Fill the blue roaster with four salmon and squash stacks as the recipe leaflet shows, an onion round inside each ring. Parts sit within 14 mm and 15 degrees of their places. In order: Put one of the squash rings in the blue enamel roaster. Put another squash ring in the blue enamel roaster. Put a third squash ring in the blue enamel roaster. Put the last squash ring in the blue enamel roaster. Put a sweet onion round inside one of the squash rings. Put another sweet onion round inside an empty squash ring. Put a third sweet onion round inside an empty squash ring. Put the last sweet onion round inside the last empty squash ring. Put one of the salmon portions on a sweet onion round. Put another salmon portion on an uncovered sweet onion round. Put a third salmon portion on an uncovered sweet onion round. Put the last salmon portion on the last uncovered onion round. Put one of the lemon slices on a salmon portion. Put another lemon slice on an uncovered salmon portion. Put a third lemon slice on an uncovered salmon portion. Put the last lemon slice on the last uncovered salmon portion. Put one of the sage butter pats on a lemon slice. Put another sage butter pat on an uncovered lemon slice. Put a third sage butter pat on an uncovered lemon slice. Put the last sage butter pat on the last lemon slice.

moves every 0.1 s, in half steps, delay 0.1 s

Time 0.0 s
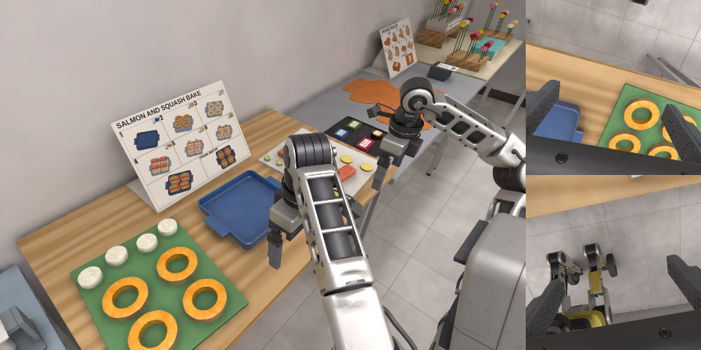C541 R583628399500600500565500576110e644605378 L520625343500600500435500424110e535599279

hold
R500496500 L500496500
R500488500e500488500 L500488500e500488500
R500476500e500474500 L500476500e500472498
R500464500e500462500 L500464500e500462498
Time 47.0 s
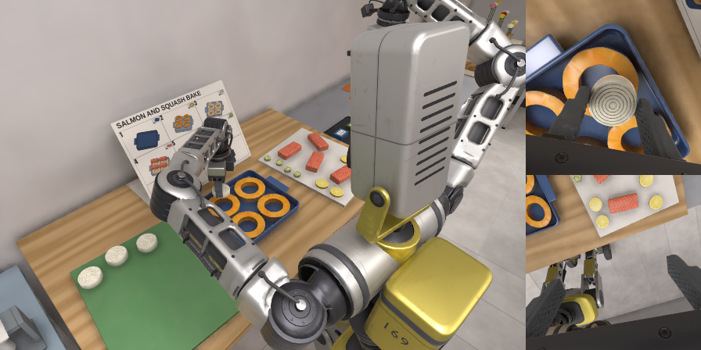C541 R578585447500600500577500564110e633564415 L476670430500600499499501600050e464606358

L579508557502502500500
L568516551
L557524542500502500500
L536528527
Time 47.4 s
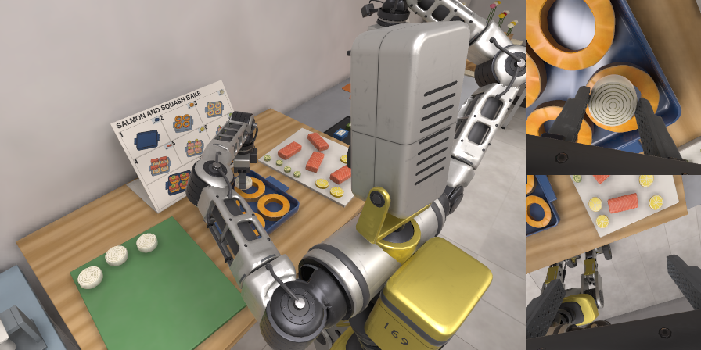C541 R578585447500600500577500564110e633564415 L492673442500600500500500600050e478610370

L518528513
L505516505
hold
hold
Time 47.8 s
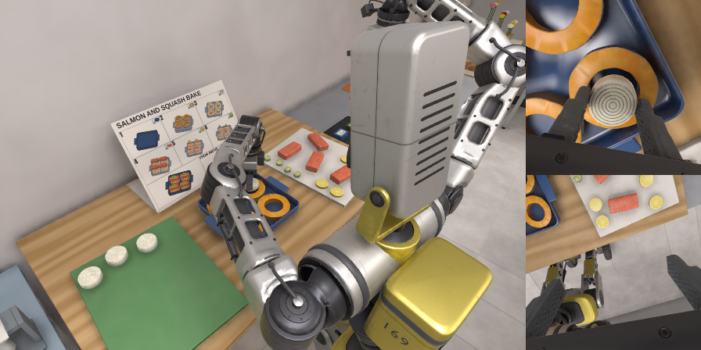C541 R578585447500600500577500564110e633564415 L496677444500600499501501600050e484614374

L498514500
L496526501502500500500
L496522501
L498510500500500500512
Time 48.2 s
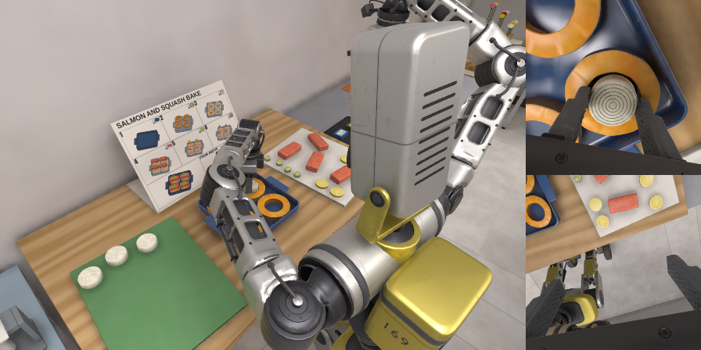C541 R578585447500600500577500564110e633564415 L496681444500600500501500600050e484615374

L500504500
hold
hold
L500496500
L498482498
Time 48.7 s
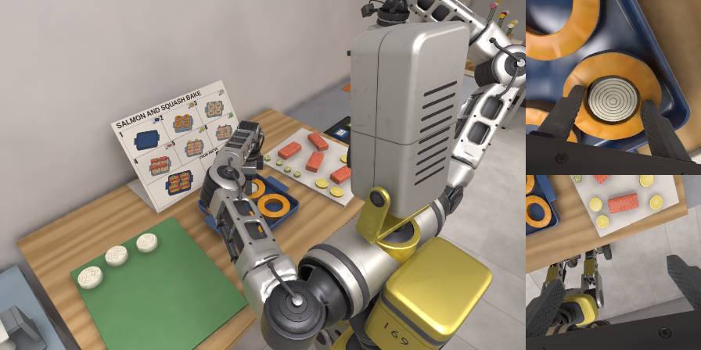C541 R578585447500600500577500564110e633564415 L496682444500600500501500600062e484616374

L491464491
L468458472
L445462454
L429474442e427466444
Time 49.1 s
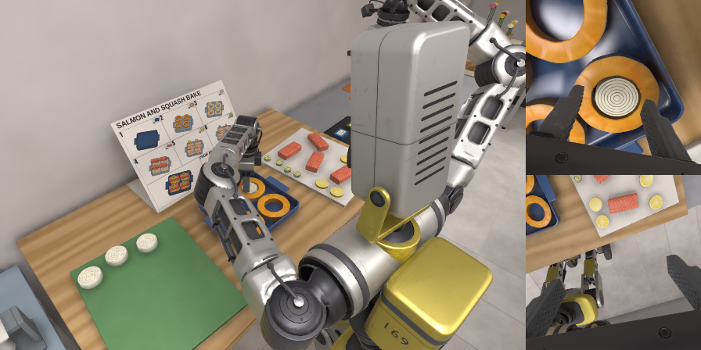C541 R578585447500600500577500564110e633564415 L492675442500600500501500600062e479612371

L424486436500500498510e430470438
L422496435e434482435
L419500433e440490434
L419500433e445494431
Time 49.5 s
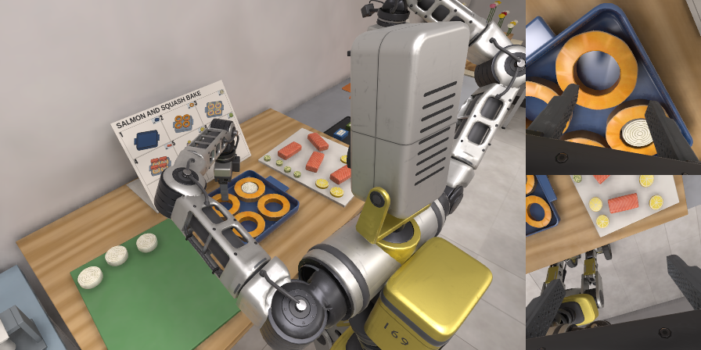C541 R578585447500600500577500564110e633564415 L478672430500600501501499600072e464606357

L419500433e452498432
L419500433
L421500433
L421500433
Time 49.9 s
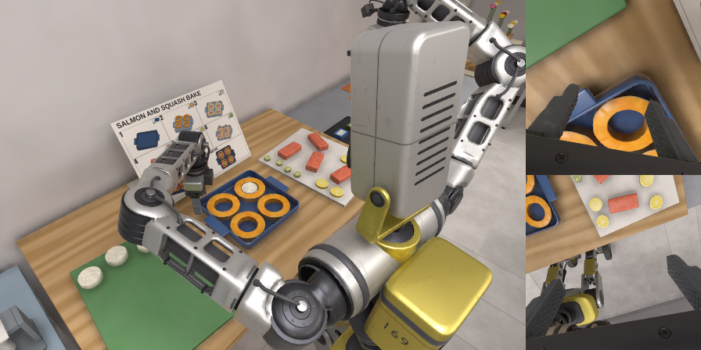C541 R578585447500600500577500564110e633564415 L460672415501600501501499600072e452605342

L421500433
L420502435
L422504437
L429506442
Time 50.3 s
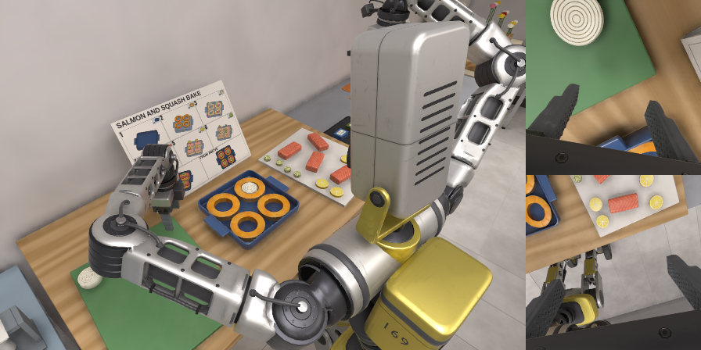C541 R578585447500600500577500564110e633564415 L441672399501600501501499600072e446606327

L440510448
L456514464
L472516478
L488510490
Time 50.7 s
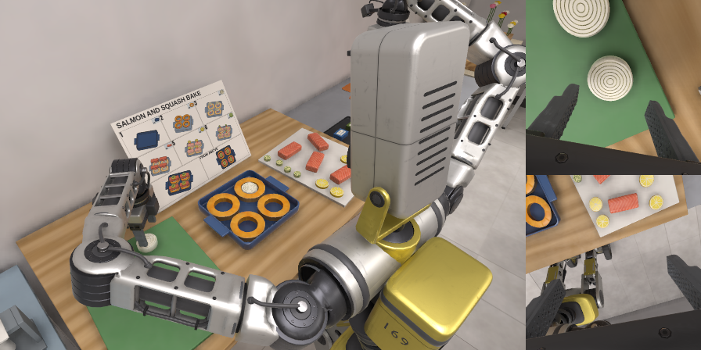C541 R578585447500600500577500564110e633564415 L428673388501600500501500600072e444608318

hold
hold
hold
hold
L498512502
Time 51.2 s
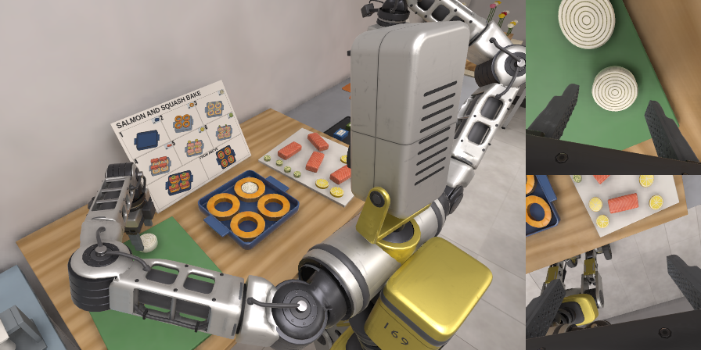C541 R578585447500600500577500564110e633564415 L426675386500600500501500600072e443609317

L497524505
L497528505
L498524500500500502490
L500518500
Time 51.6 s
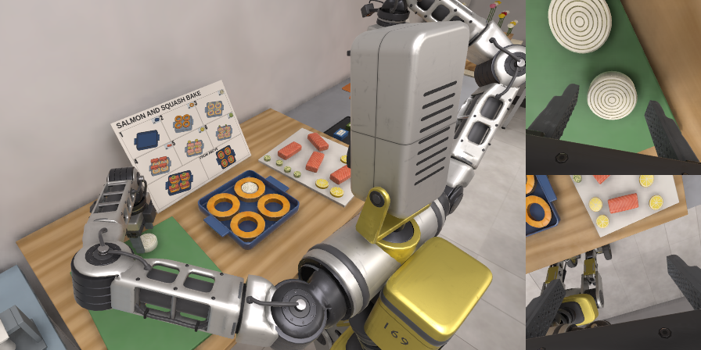C541 R578585447500600500577500564110e633564415 L426680387500600500501500600072e443611318

L500510500500500500488
L500506500
L500502500500498500497
L500500500500496500500
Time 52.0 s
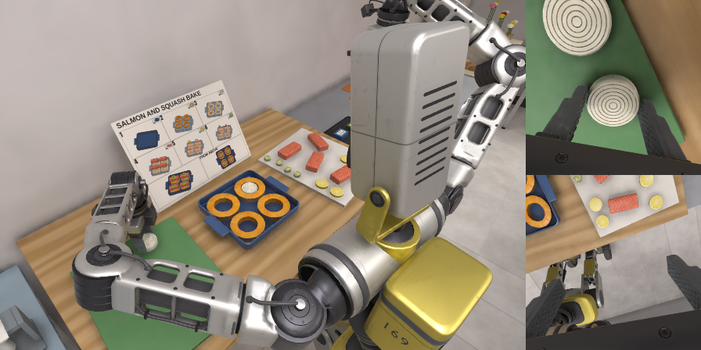C541 R578585447500600500577500564110e633564415 L426682387500600500501500600054e443612318

L500500500500496500496
hold
L500500500500498500500
L500500500500496500500
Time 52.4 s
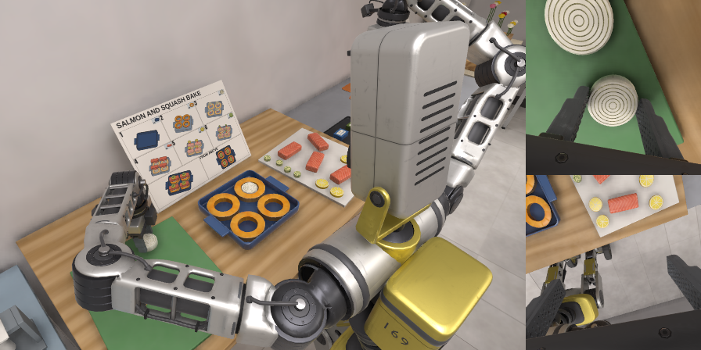C541 R578585447500600500577500564110e633564415 L426682387500600500498500600052e443612318

hold
hold
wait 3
L500482500
L504464501e502478502
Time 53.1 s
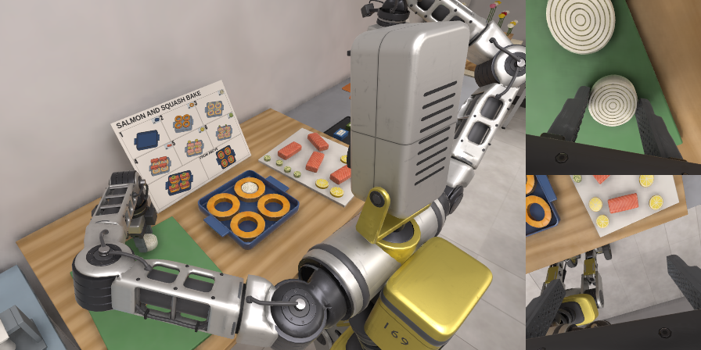C541 R578585447500600500577500564110e633564415 L426682387500600500497500600051e443612318

L505470503
hold
hold
L502484502
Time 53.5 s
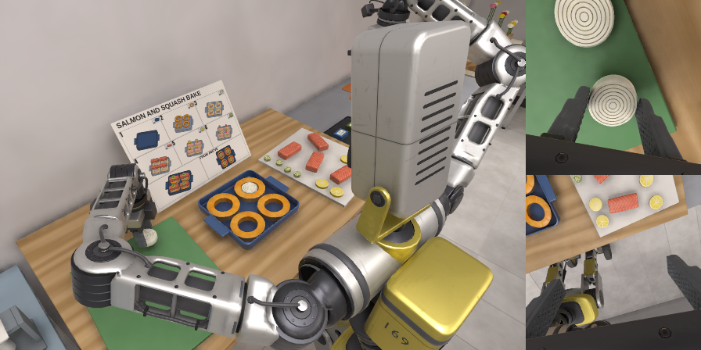C541 R578585447500600500577500564110e633564415 L426677387500600500497500600051e444609318

L509468505
L532466524
L557478542
L573488554498502500500
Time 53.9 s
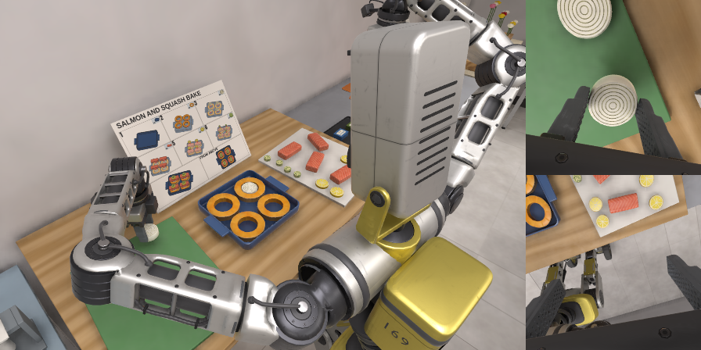C541 R578585447500600500577500564110e633564415 L429672389500600501497499600051e444607319

L577494557
L579498559500502500500
L579500559
L579500559500502500500e527490561
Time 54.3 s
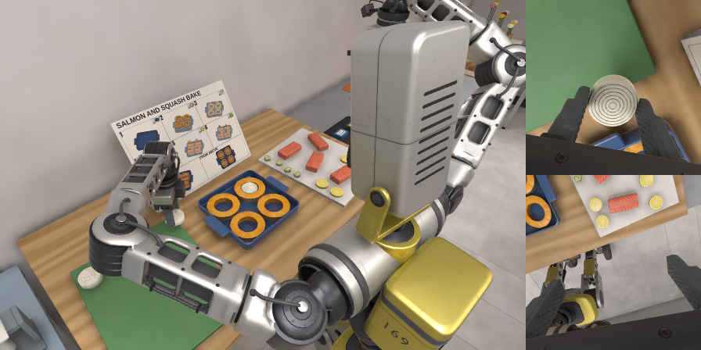C541 R578585447500600500577500564110e633564415 L446670402500600500498500600051e447605331

L579500559
L579502559502502500500
L577510557502502498500
L566518549
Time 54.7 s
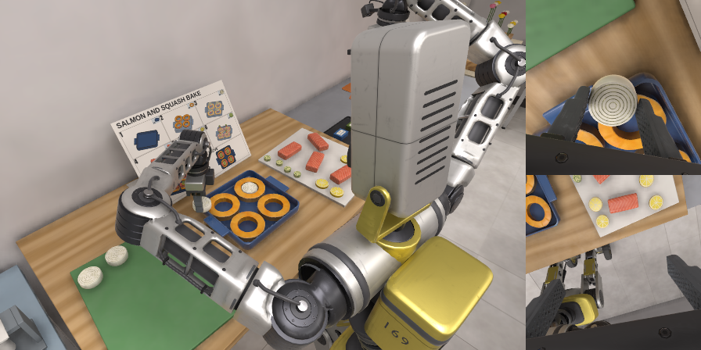C541 R578585447500600500577500564110e633564415 L463670415499600500499500600051e454604344

L555524540500502500500
L534526527
L518526513
hold
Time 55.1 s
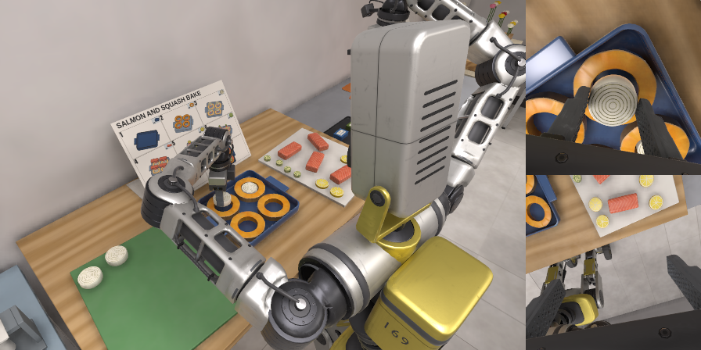C541 R578585447500600500577500564110e633564415 L475675424500600500501500600051e461607355

L502504500
hold
hold
L496504499
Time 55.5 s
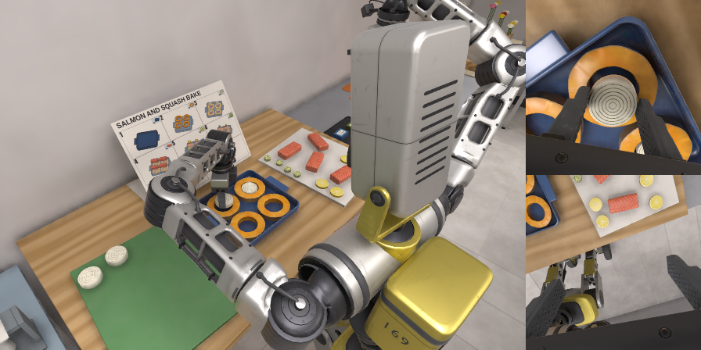C541 R578585447500600500577500564110e633564415 L476677424500600500500500600051e461608355

L494508499
L496516499
L498522500
L500518500
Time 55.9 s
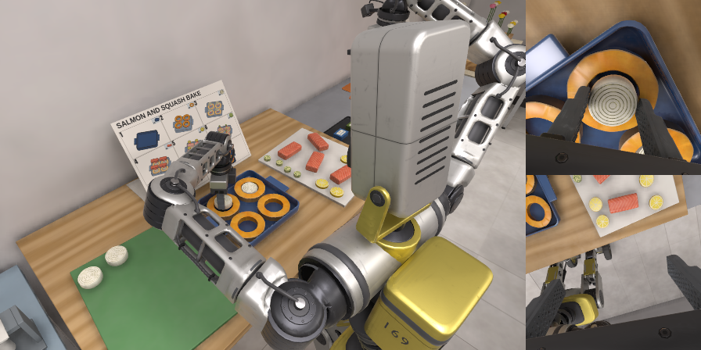C541 R578585447500600500577500564110e633564415 L475679424500600500501500600051e461609355

L500510500500500500511
hold
hold
hold
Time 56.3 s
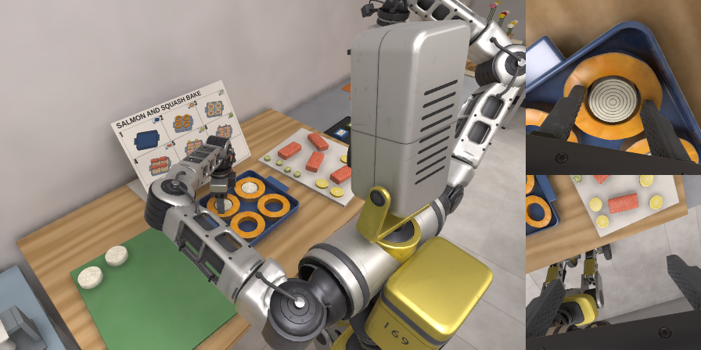C541 R578585447500600500577500564110e633564415 L475682424500600500500500600062e461610355

L500496500
L498480498
L489464492500502500500
L464458473
L439462454500502500500
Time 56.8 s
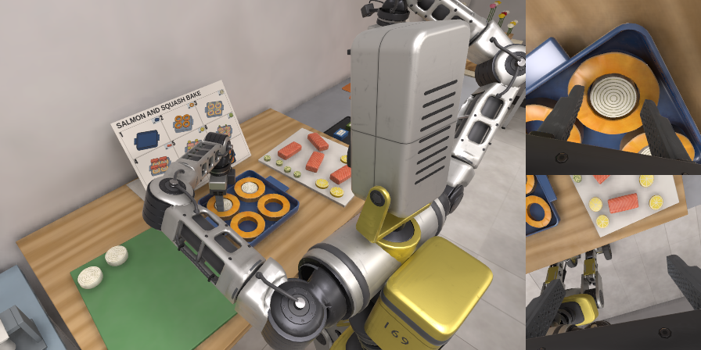C541 R578585447500600500577500564110e633564415 L474678423500600500501500600062e460608354

L421474445500504500500
L416488440500504500510
L414496438500502500500
L412498438500502500500e472496435
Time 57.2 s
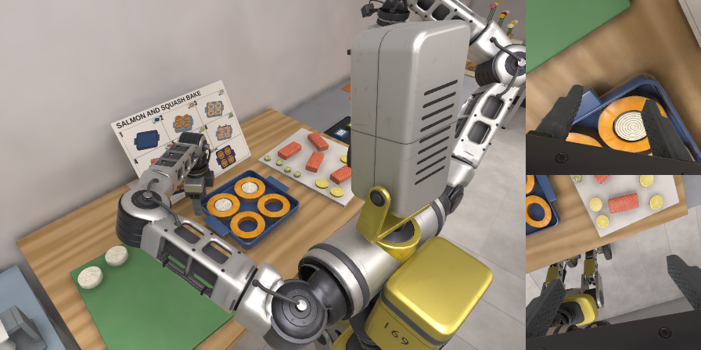C541 R578585447500600500577500564110e633564415 L461672414500600500503500600064e452605341

L412500436500504500500
L414500438
L414500438498504500500
L414500438
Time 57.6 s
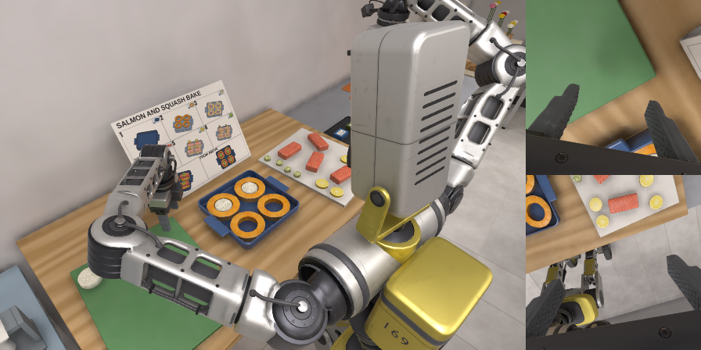C541 R578585447500600500577500564110e633564415 L439672398500600501506499600072e446606327

L414502436500502500500
L414504438500504500500
L423506445
L434510453
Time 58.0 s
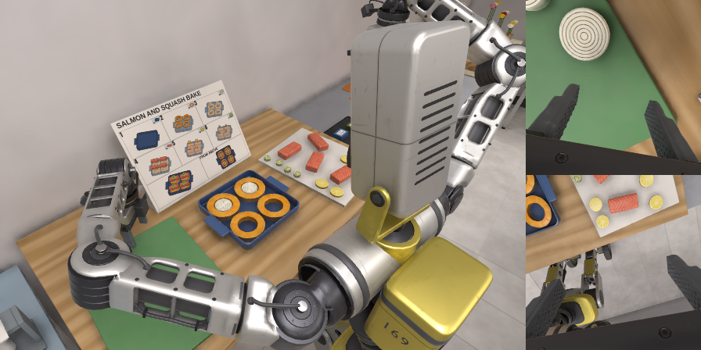C541 R578585447500600500577500564110e633564415 L420672384501600500508500600072e443608316

L452514465500502502500
L468516478
L486510490
hold
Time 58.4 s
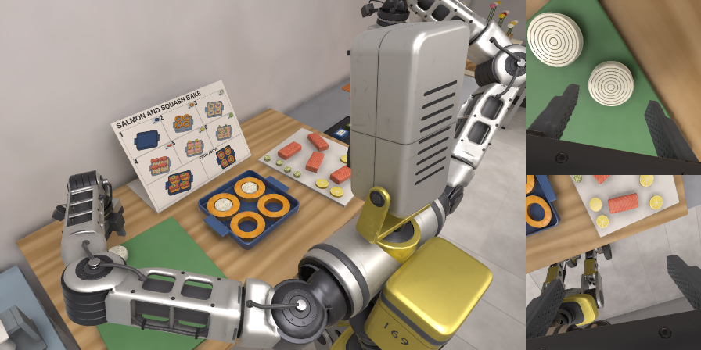C541 R578585447500600500577500564110e633564415 L409675376500600500510500600072e443611313

L500500500
hold
L500502502
L498512502
L496522501
